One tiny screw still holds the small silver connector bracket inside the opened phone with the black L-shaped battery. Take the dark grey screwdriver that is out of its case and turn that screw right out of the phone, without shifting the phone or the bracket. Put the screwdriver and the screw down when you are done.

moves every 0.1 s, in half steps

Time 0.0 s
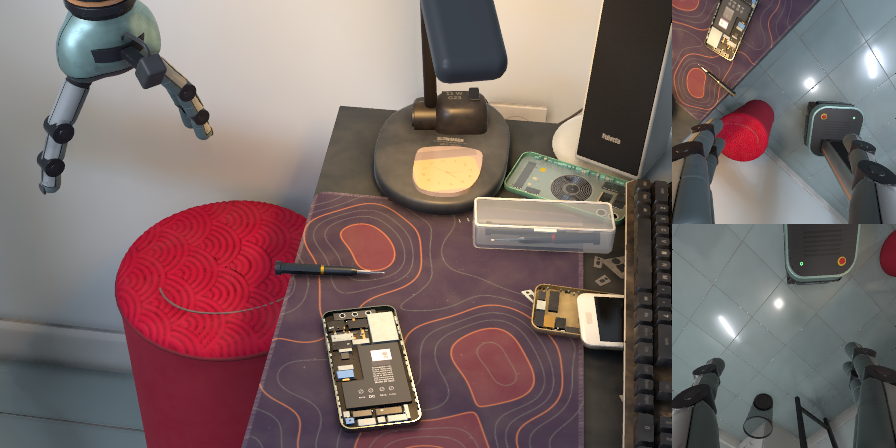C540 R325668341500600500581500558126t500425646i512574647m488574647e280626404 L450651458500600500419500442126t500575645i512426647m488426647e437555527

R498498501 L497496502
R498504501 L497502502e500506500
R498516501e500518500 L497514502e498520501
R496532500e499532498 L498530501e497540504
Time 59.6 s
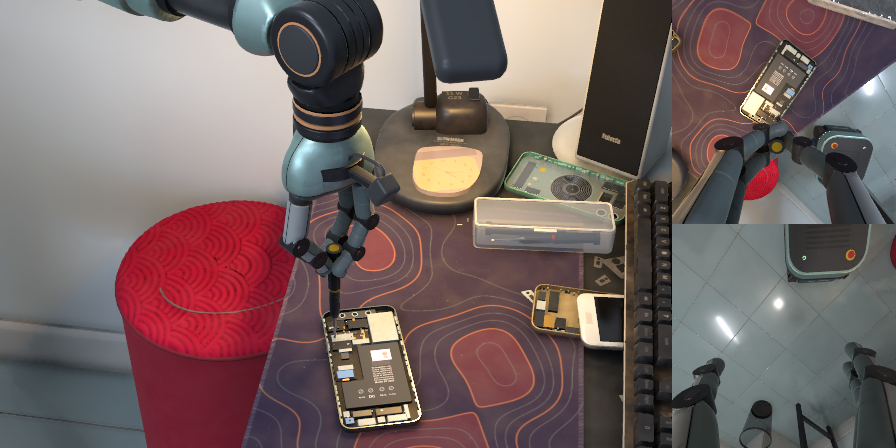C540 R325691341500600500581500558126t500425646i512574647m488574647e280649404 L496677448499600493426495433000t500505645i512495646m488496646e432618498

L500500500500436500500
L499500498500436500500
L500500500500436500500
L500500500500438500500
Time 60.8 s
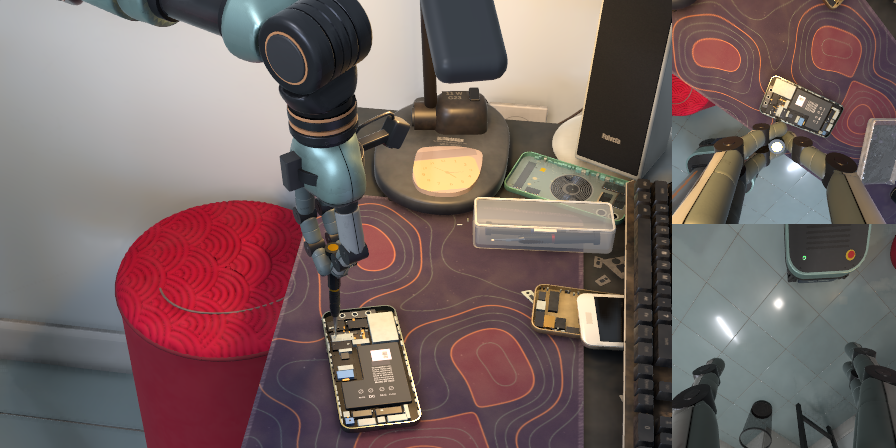C540 R325691341500600500581500558126t500425646i512574647m488574647e280649404 L498677448506600497552495415000t500505645i512495646m488496646e431619498

L498500501500474500500
hold
hold
hold
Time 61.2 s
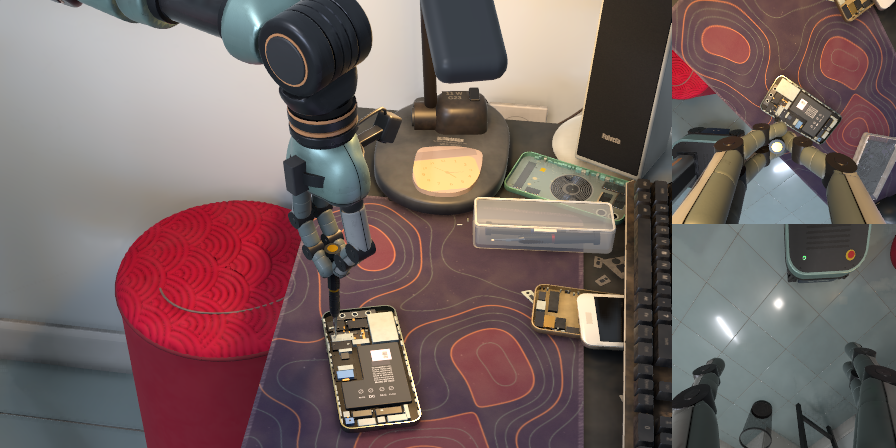C540 R325691341500600500581500558126t500425646i512574647m488574647e280649404 L498677448506600498561495421000t500505645i512495646m488496646e431620497

L497496502
L497492502500508500500
L496490500502548499500t500495498i500504499m500503499
L495492498502590499500t500496498i500503499m500502499
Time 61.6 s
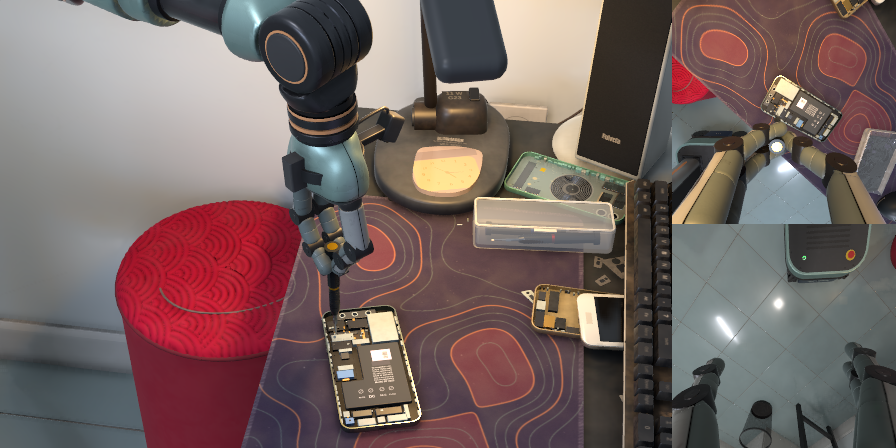C540 R326691341500600500581500558126t500425646i512574647m488574647e280649404 L498676448506600498551495414000t500505645i512495646m488496646e431619498

L493496499500614500500
L491496500500616500500t500494497i500505498m500503498
L492496502500614500500m500504498
L492496502500616500500
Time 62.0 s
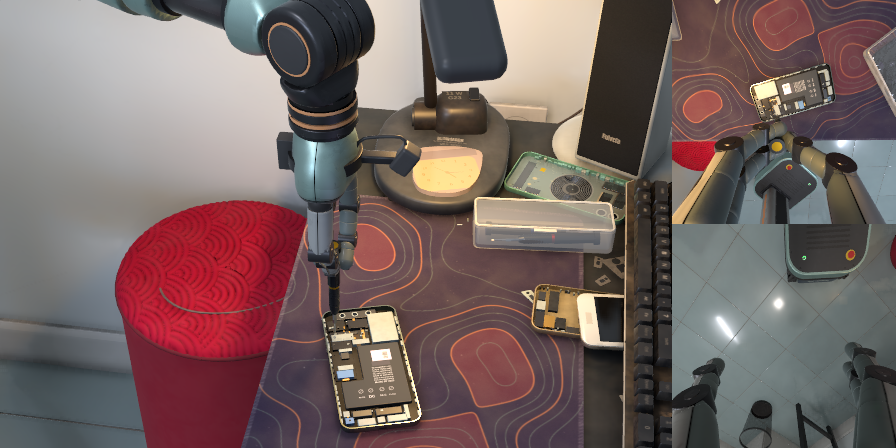C540 R325691341500600500581500558126t500425646i512574647m488574647e280649404 L496676448502600494470495405000t500505645i512495646m488496646e431619499

L493496504500612500500
L493498504500614500500
L494498506500614500500
L495498507500614500500
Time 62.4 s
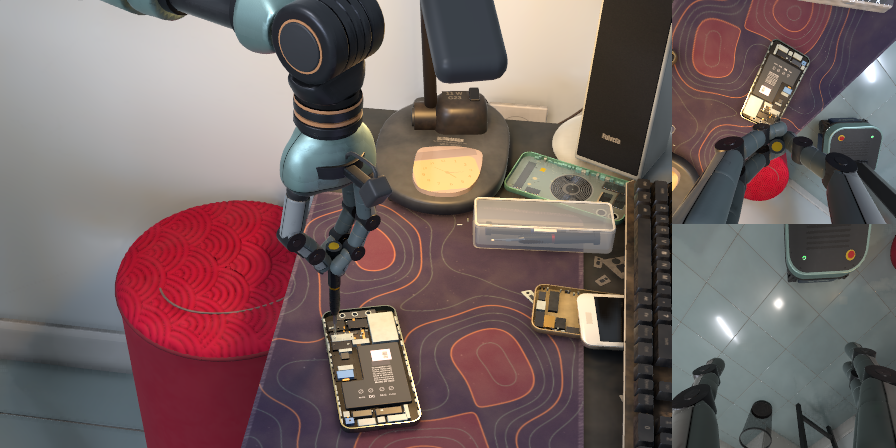C540 R325691341500600500581500558126t500425646i512574647m488574647e280649404 L495676448497600495410495456000t500505645i512495646m488496646e432618498

L497496506500612500500
L498496505500612500500
L498498505500612500500
L500498504500610500500
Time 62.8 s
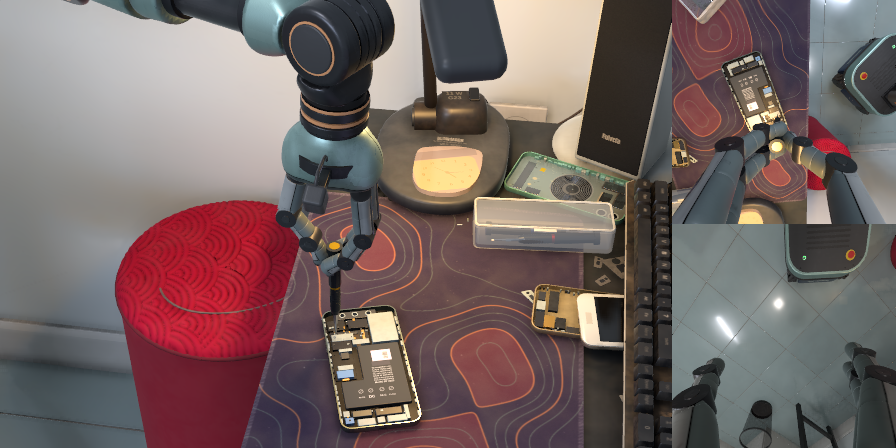C540 R325691341500600500581500558126t500425646i512574647m488574647e280649404 L495676449494600498403495525000t500505645i512495646m488496646e433618495

L500496504500614500500
L503496505500616500500
L502496503500616500500
L504496503500618500500
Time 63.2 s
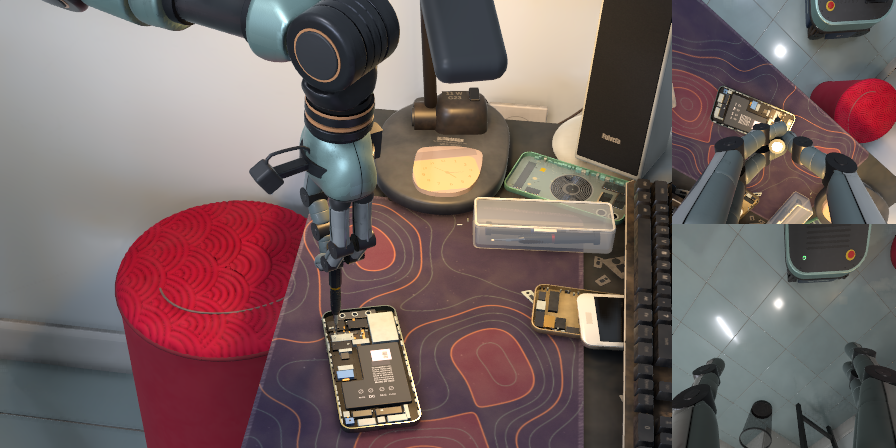C540 R325691341500600500581500558126t500425646i512574647m488574647e280649404 L496676450494600503453495588000t500505645i512495646m488496646e433618492

L503498501500620500500
L503498498500620500500
L502498499499618498500
L501496497499620498500
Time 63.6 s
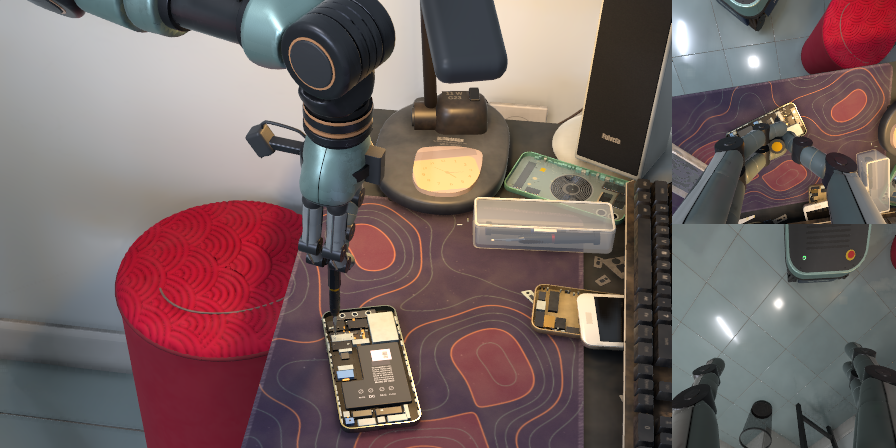C540 R325691341500600500581500558126t500425646i512574647m488574647e280649404 L498676450499600506546495589000t500505645i512495646m488496646e432619492

L500496496502620499500
L499496494502624499500
L500496496500624500500
L498496497500622500500
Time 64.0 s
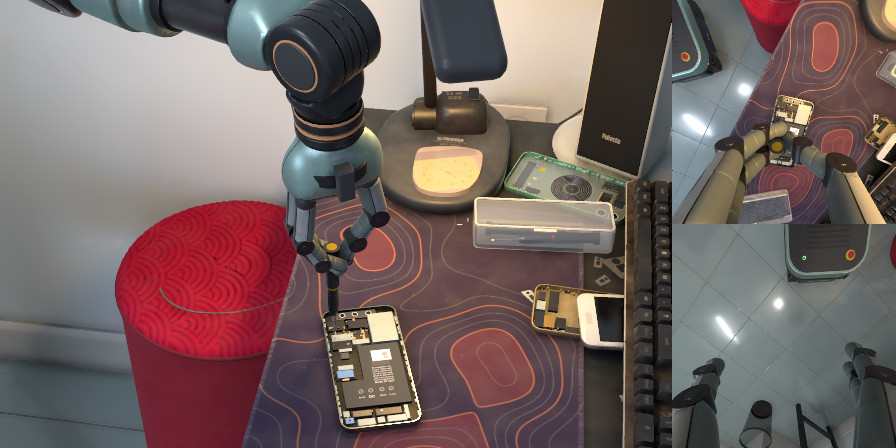C540 R325691341500600500581500558126t500425646i512574647m488574647e280649404 L498676449504600506595495531000t500505645i512495646m488496646e431620494

L497496495500624500500
L495498496500600500500
L496498497500550500500
Lt500495498i500504498m500503499
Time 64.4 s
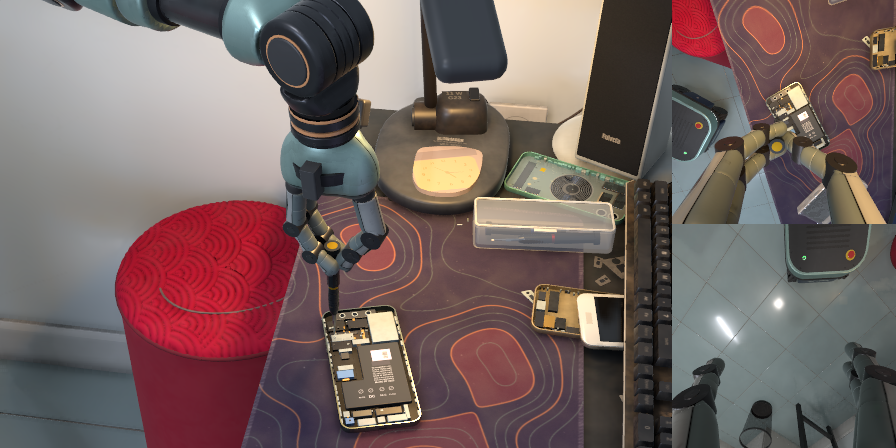C540 R325691341500600500581500558126t500425646i512574647m488574647e280649404 L498676448506600501590495457000t500505645i512495646m488496646e431620496

L497496499500502500500t500496498m500502499
hold
Li500503499
hold
